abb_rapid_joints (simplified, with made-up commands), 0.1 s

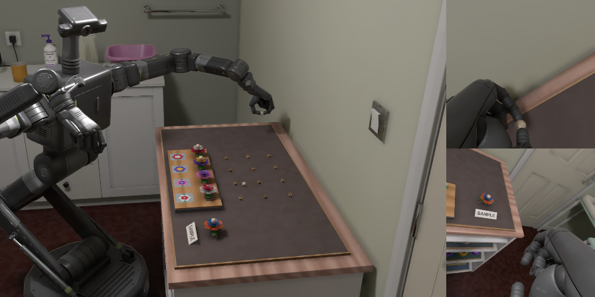R joints 136 81 -91 123 -90 90 -138, 400 -341 261, 0 0 -100, 100 0 0, 14, tips 17 27 106, 18 67 108, 6 43 74, -10 40 66, -21 39 60. L joints 106 71 -95 85 -119 72 -121, 561 528 105, 0 1 -100, -76 -65 -1, 3, tips 18 -33 106, 18 -58 108, 6 -45 62, -10 -43 56, -22 -42 51. Torso joints 204. Base. Camera 1296 -1310 893, -40 81 -43, 89 45 2
T_ROB_R: MoveAbsJ [135.8,80.9,-90.9,122.7,-89.5,90.0,-138.1], v10, fine, tool0;
T_ROB_R: g_MoveTo 13.8;
T_ROB_R: Set_thumb [16.9,26.6,105.9];
T_ROB_R: Set_index [17.6,67.2,107.7];
T_ROB_R: Set_middle [5.7,43.4,74.3];
T_ROB_R: Set_ring [-9.7,40.5,65.6];
T_ROB_R: Set_little [-21.4,38.7,59.5];
T_ROB_L: MoveAbsJ [105.8,70.9,-95.0,85.4,-119.2,72.2,-120.9], v10, fine, tool0;
T_ROB_L: g_MoveTo 3.4;
T_ROB_L: Set_thumb [18.1,-33.4,106.1];
T_ROB_L: Set_index [18.3,-58.4,107.9];
T_ROB_L: Set_middle [6.3,-45.1,62.4];
T_ROB_L: Set_ring [-10.5,-43.3,55.5];
T_ROB_L: Set_little [-22.0,-41.5,50.6];
Set_torso [204.0];
Set_base [0.0,0.0,0.0];

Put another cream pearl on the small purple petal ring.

T_ROB_R: g_MoveTo 13.6;
T_ROB_R: Set_middle [5.7,43.5,74.5];
T_ROB_R: Set_ring [-9.8,40.5,65.7];
T_ROB_R: Set_little [-21.2,38.8,60.1];
T_ROB_L: MoveAbsJ [105.4,67.7,-94.4,92.7,-121.8,78.5,-110.4], v400, fine, tool0;
T_ROB_L: g_MoveTo 0.0;
T_ROB_L: Set_thumb [18.4,-37.6,103.6];
T_ROB_L: Set_index [19.4,-52.3,105.1];
T_ROB_L: Set_middle [6.3,-44.2,63.0];
T_ROB_L: Set_ring [-10.7,-43.7,55.3];
T_ROB_L: Set_little [-21.5,-41.5,50.6];
Set_base [0.1,-0.1,0.0];
